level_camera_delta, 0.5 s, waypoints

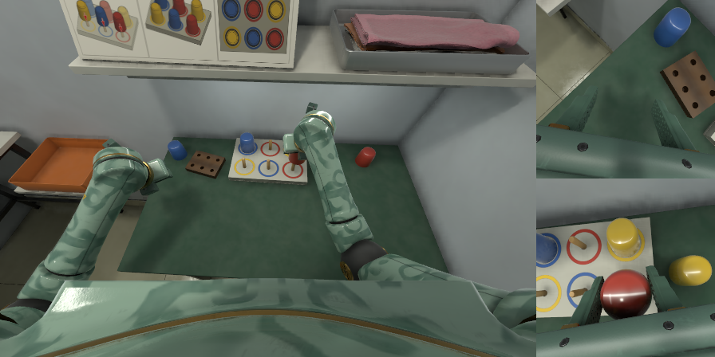R 96 484 413, -2 86 50, 100 -1 7, 52. L -331 485 298, -24 87 44, 87 -1 49, 70. Base. Head 0 58. Camera 604, 0 85 53, 100 0 0

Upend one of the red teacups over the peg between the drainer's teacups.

R434500531500493500495 L500500500 B500500500
